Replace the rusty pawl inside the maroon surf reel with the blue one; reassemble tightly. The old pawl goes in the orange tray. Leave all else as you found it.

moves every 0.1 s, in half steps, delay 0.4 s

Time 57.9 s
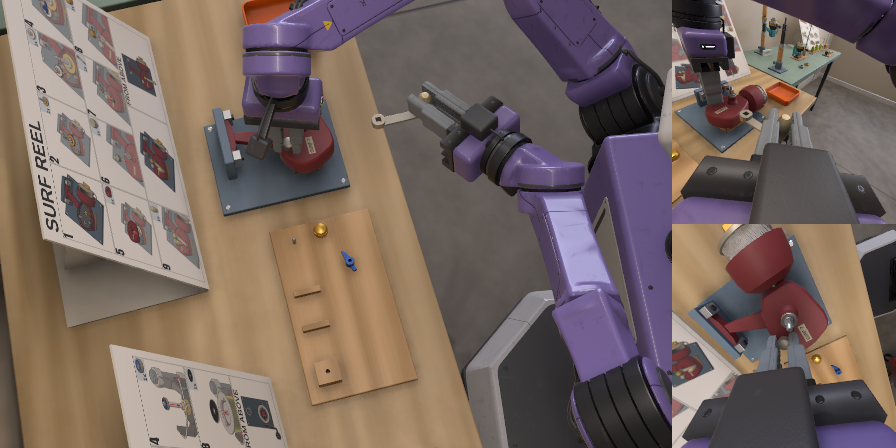C566 R474812420500600500599500511014e542771468 L517795428431517570571500570017e562753312

R500500500500410500500
hold
hold
hold
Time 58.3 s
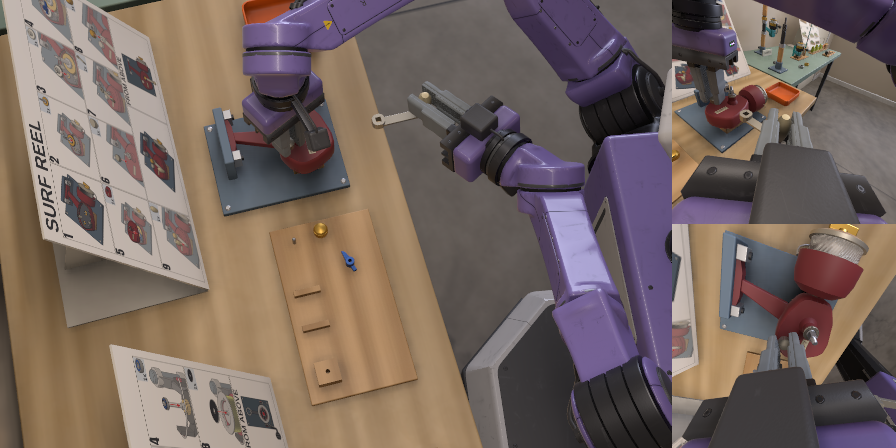C566 R474812420500600500560500580014e542771468 L517795428431517570571500570017e562753312

hold
R500500500500500500514
R500500500500500500507
hold
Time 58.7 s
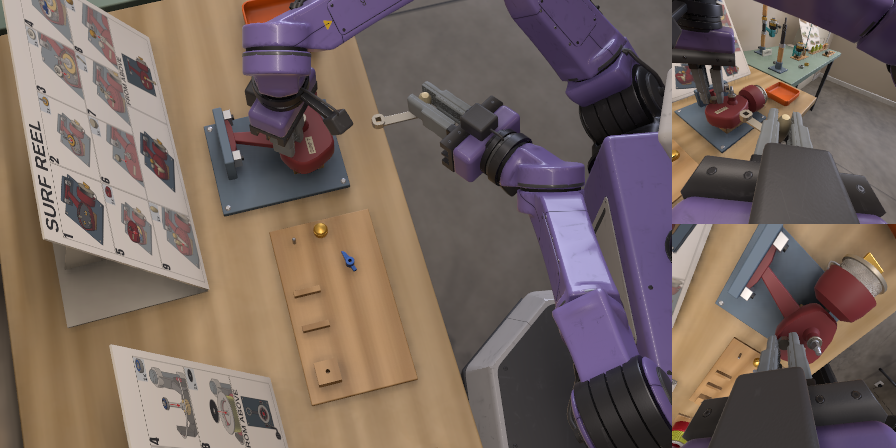C566 R474812420500600500543500590014e542771468 L517795428431517570571500570017e562753312

hold
R500500500500524500500
R500500500500570500500
R500500500500608500500
R502498500500628500500
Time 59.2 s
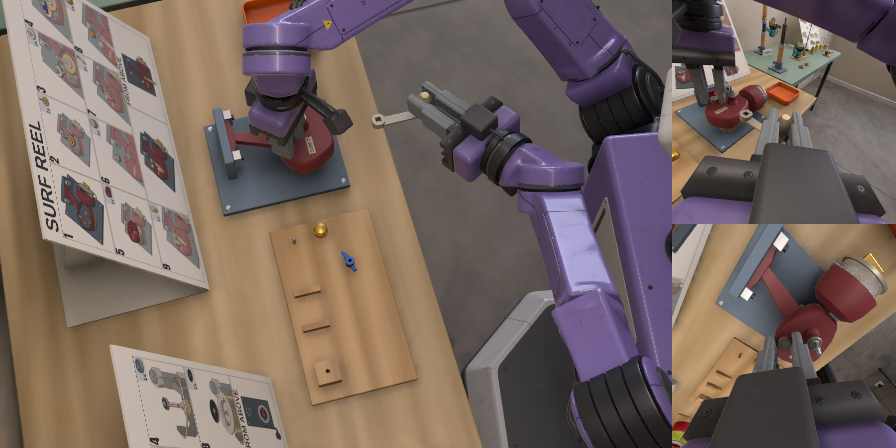C566 R474812420500600500543500590021e542771468 L517795428431517570571500570017e562753312

R502498500500634500500
R500500500500636500500
R500500500500636500500
R500500500500636500500
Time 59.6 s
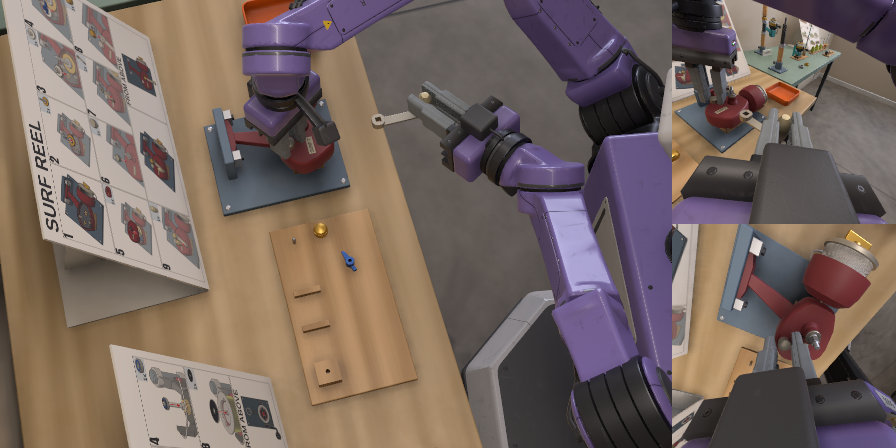C566 R474812420500600500570500571021e542771468 L517795428431517570571500570017e562753312

R500500500500636500500
R500500500500636500500
R500500500500634500500
R500500500500634500500
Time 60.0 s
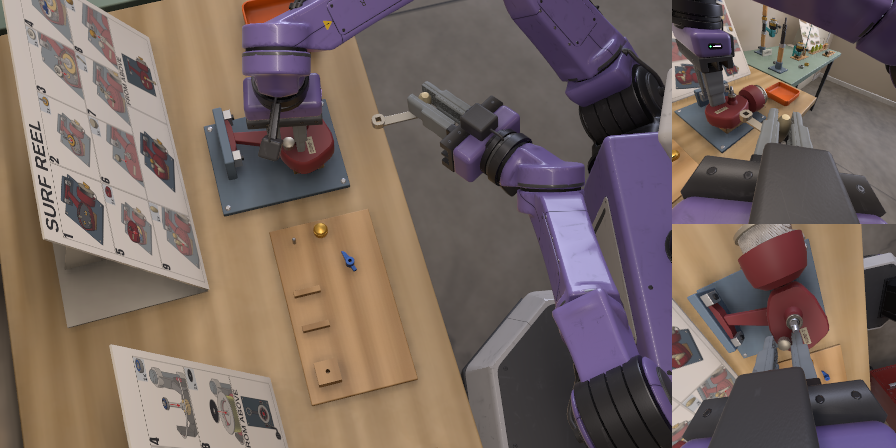C566 R474812420500600500599500486021e541771468 L517795428431517570571500570017e562753312

R500500500500636500500
R500500498500636500500
R500500498500636500500
R500500500500636500500
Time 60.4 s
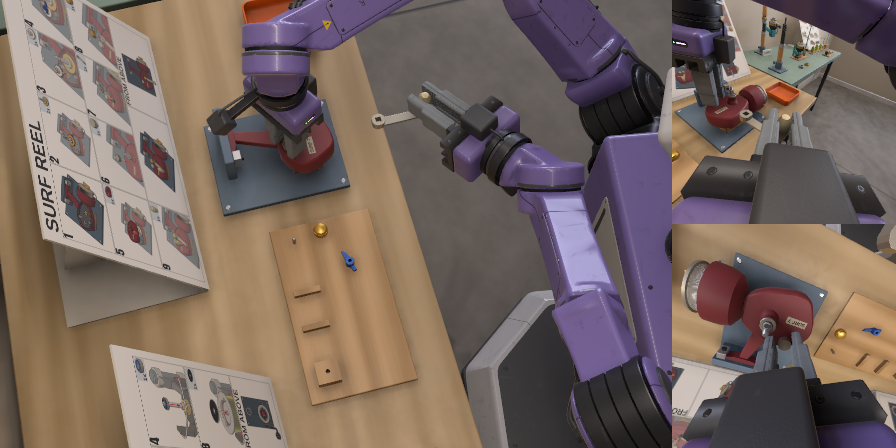C566 R474812420500600500564500423021e541771468 L517795428431517570571500570017e562753312

R502500500500636500500
R502500500500634500500
R500500500500634498500
R500498500500636498500
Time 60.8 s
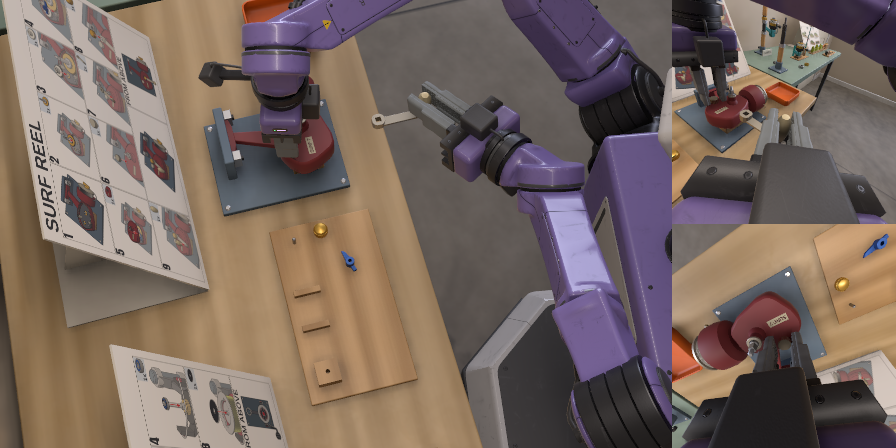C566 R474812420500600500476500403021e541772468 L517795428431517570571500570017e562753312

R500498500500636500500
R500500498500636500500
R500500500500634500500
R500500500500636498500
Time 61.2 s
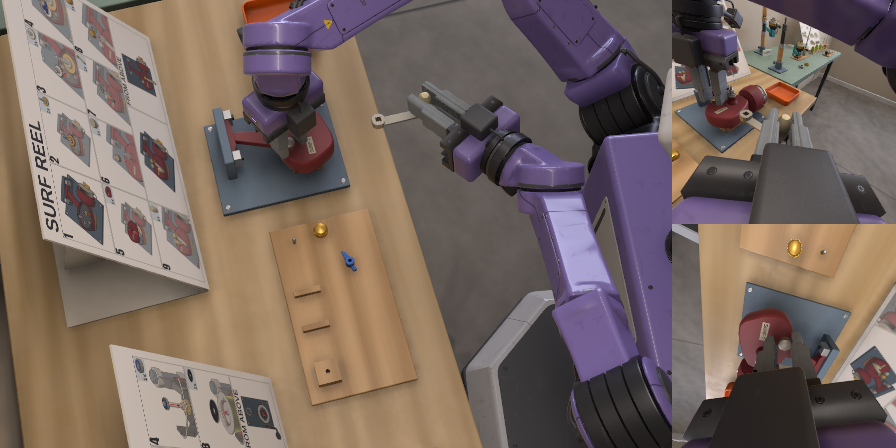C566 R474812420500600500412500452021e541772469 L517795428431517570571500570017e562753312

R500500500500636498500
R500500500500636500500
R500500500500610500500
R502500500500566500500
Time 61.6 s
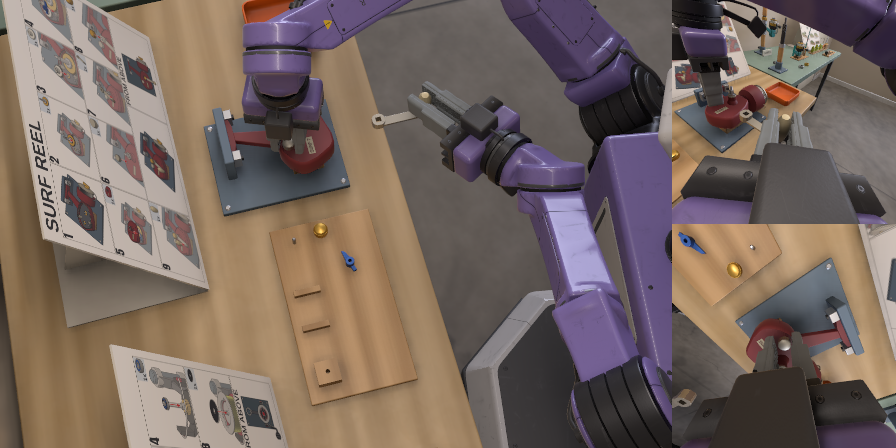C566 R474812420500600500405500533021e541773469 L517795428431517570571500570017e562753312

hold
hold
hold
R500500500500500500479
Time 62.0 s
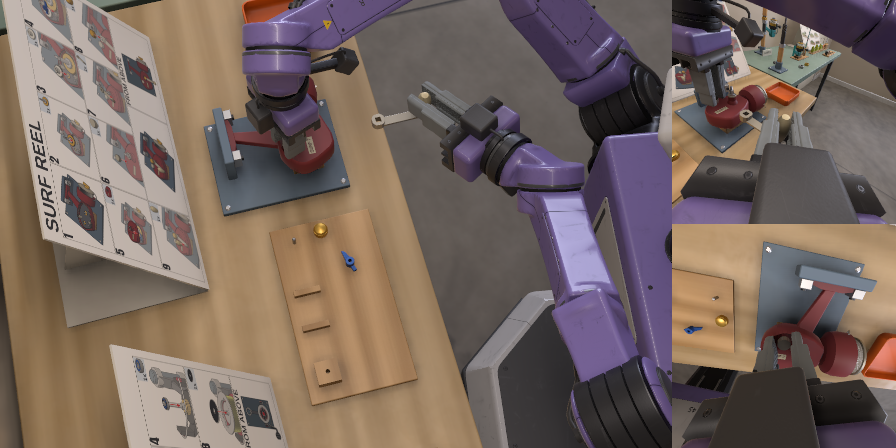C566 R474812420500600500453500589021e540773469 L517795428431517570571500570017e562753312

hold
hold
hold
R500500500500492500500
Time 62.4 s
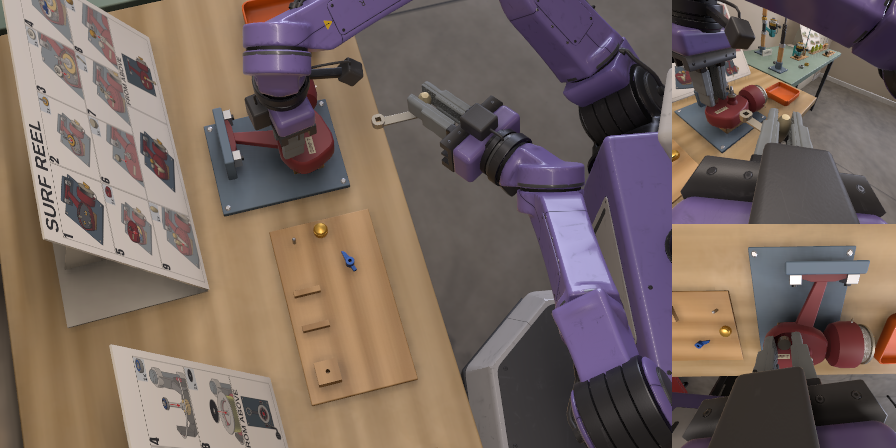C566 R474812420500600500459500591021e540773469 L517795428431517570571500570017e562753312

R500500500500454500500
R500500500500410500500
R500500500500378500500
R500500500500368500500
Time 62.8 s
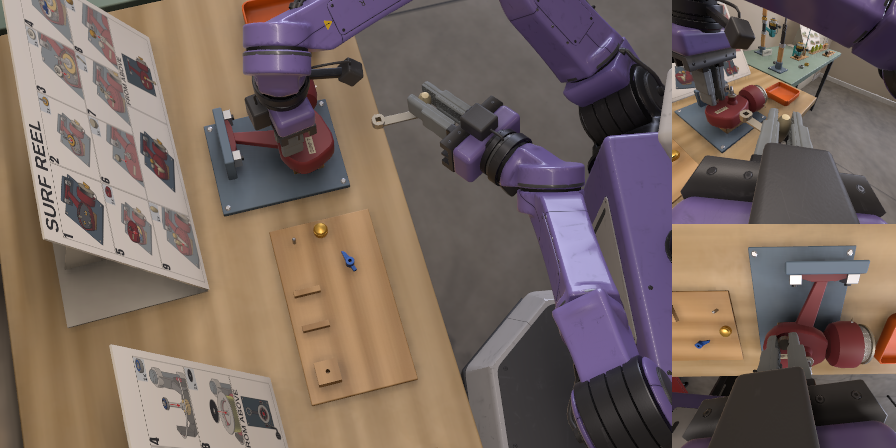C566 R474812420500600500459500591014e540773469 L517795428431517570571500570017e562753312

R500500500500364500500
R500500498500364500500
R500500498500364500500
R500500498500364500500
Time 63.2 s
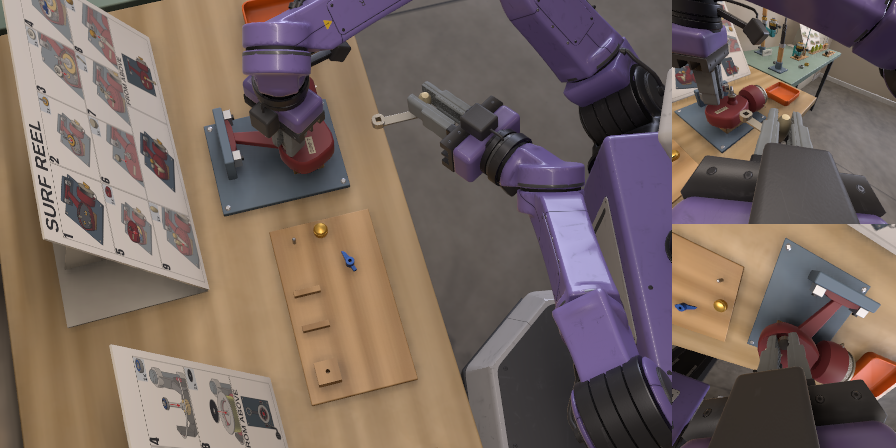C566 R474812420500600500412500548013e541773469 L517795428431517570571500570017e562753312

R500500498500364500500
R500500498500364500500
R502500498500366500500
R502500498500366500500
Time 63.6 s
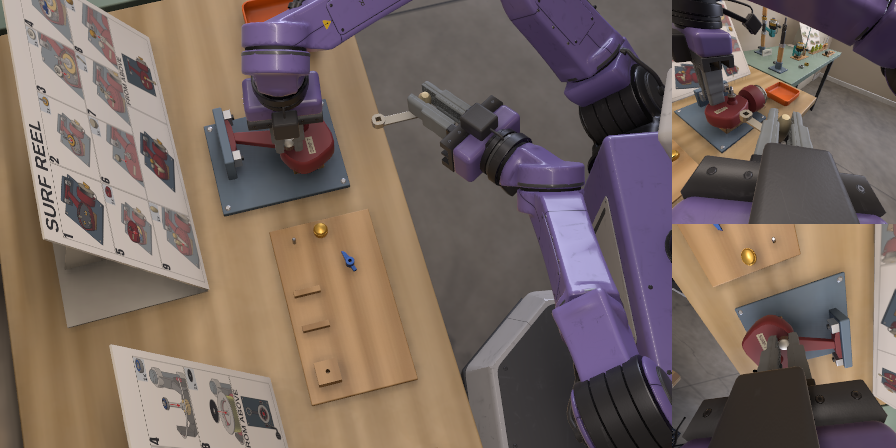C566 R474812420500600500405500468013e541772468 L517795428431517570571500570017e562753312

R502500500500364500500
R502500500500364500500
R502500500500364500500
R502500500500366500500
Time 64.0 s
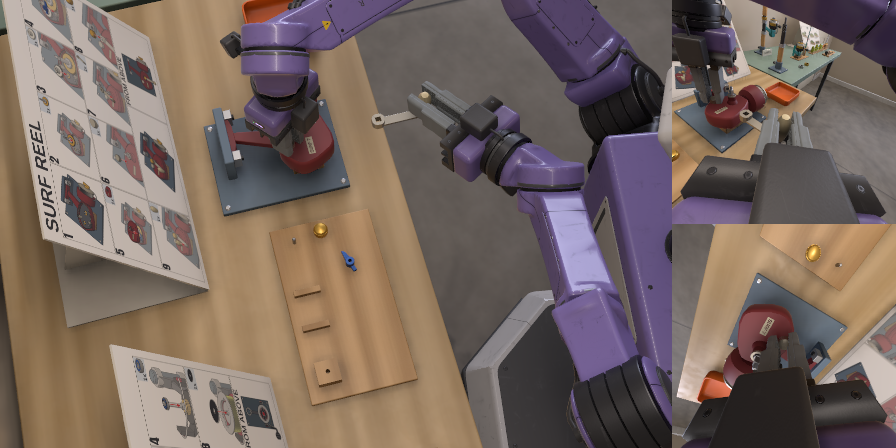C566 R474812420500600500460500408013e541772468 L516795428431517570571500570017e562753312

R502500500500364500500
R502500500500364500500
R502500500500364500500
R502500500500366500500
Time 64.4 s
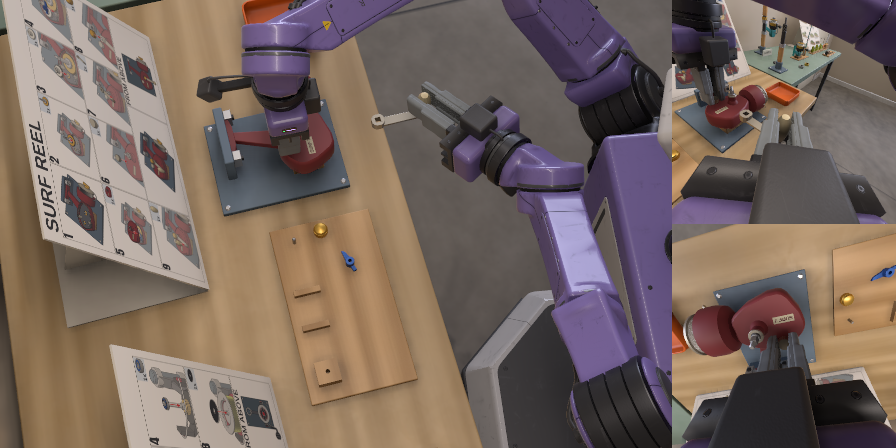C566 R474812420500600500541500409013e541771468 L516795428431517570571500570017e562753312

R502500500500366500500
R502500502500364500500
R502500502500364500500
R500500502500364500500
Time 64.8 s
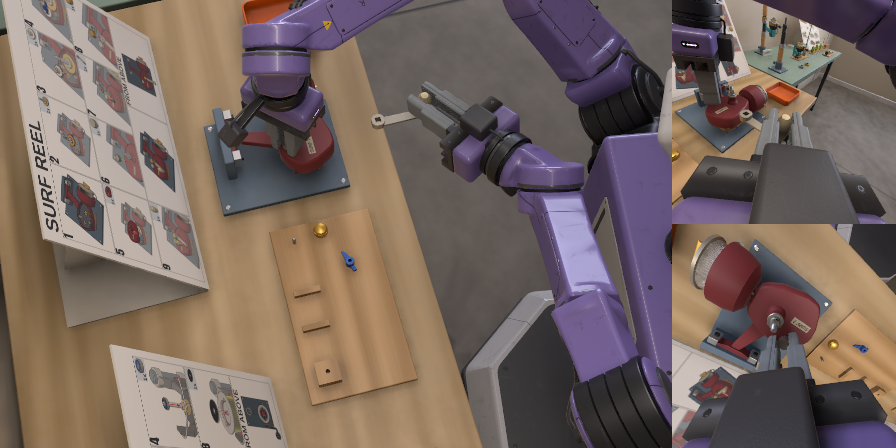C566 R474812420500600500595500469013e541771468 L516795428431517570571500570017e562753312

R500500502500366500500
R500500502500372500500
R500500502500410500500
hold
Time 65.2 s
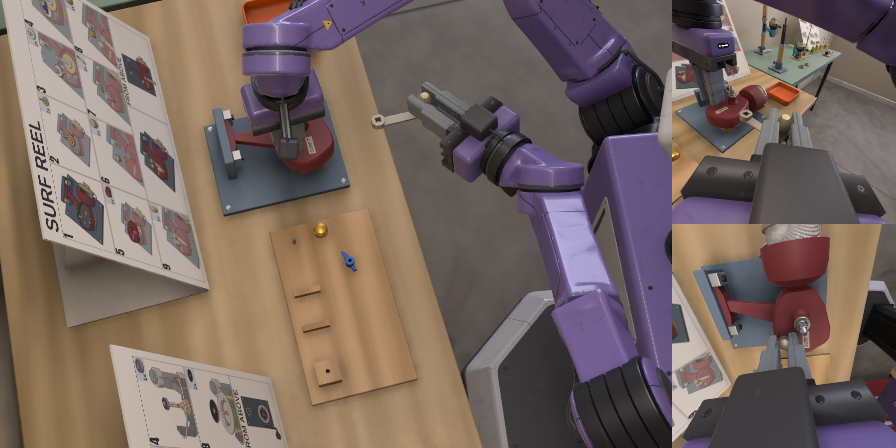C566 R474812420500600500587500550014e542771468 L516795428431517570571500570017e562753312

hold
hold
hold
R500500502500500502514
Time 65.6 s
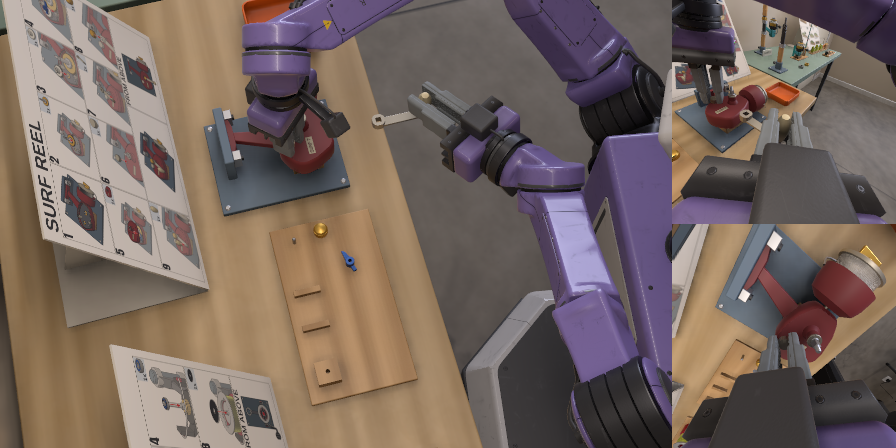C566 R474812420500600500544500590014e542771468 L517795428431517570571500570017e562753312

R500500502500500502507
hold
R500500502500502500500
hold
hold
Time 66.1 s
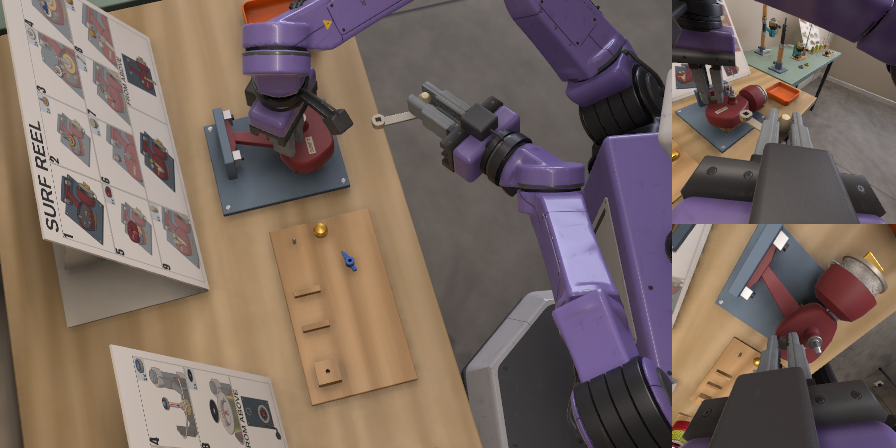C566 R474812420500600500543500590014e542771468 L517795428431517570571500570017e562753312

R500498500500526500500
R500498498500570500500
R500500498500608500500
R500500500500628500500
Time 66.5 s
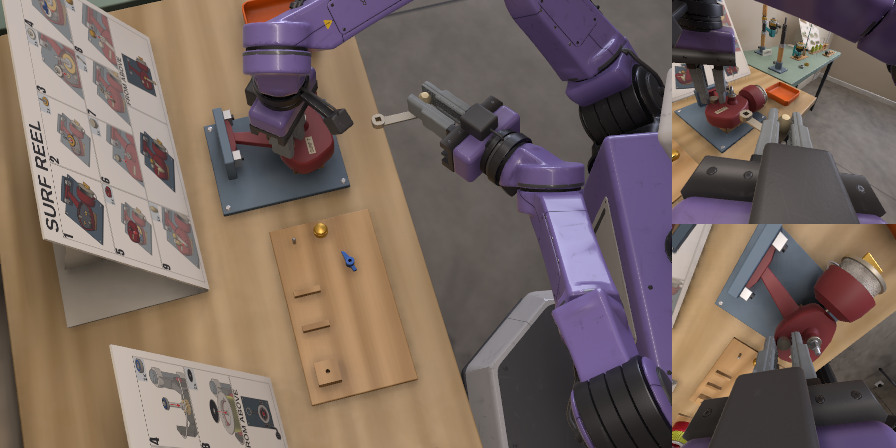C566 R474812420500600500543500590021e542771468 L517795428431517570571500570017e562753312

R500500500500634500500
R500500500500636500500
R500500500500636500500
R500500500500636500500
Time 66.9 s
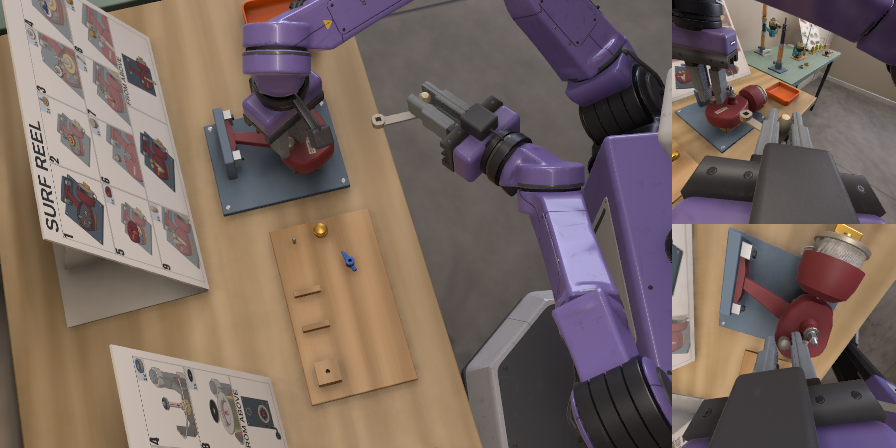C566 R474812420500600500583500555021e542771468 L517795428431517570571500570017e562753312

R500498500500636500500
R500500500500636500500
R500500500500634500500
R500500500500634500500
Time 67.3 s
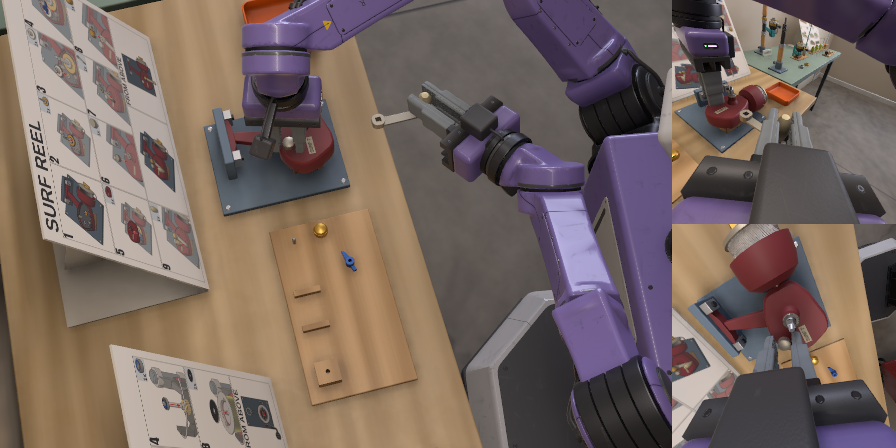C566 R474812420500600500597500475021e541771468 L517795428431517570571500570017e562753312

R502500500500636500500
R502500500500636500500
R502500498500636500500
R500500498500636500500
